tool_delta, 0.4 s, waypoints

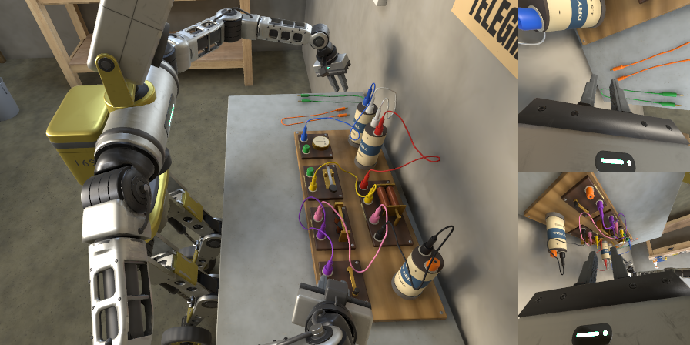R 125 586 239, 23 67 71, -95 0 30, 24. L 282 689 1001, 47 88 -6, -75 43 50, 24. Base. Camera 845, -1 75 66, 100 2 0

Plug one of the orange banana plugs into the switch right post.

R500500500 L487542527492476559500
